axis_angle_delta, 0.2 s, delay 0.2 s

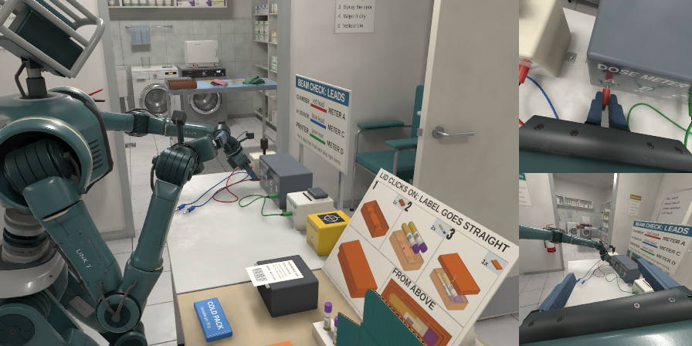R 369 -91 338, 38 92 -7, 89 -34 32, 110. L 646 406 54, 56 -2 -83, -2 -100 1, 12. Base. Camera 221 -1065 611, 27 90 -33, 96 -30 -1

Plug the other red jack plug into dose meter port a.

right position: 0.1 0.0 -0.1; rotation: -0.06 0.99 0.14 0.1
left position: 1.6 0.0 0.2; rotation: 0.05 -1.00 0.08 1.3; gripper: 0.0
base: 0.0 0.0 0.0
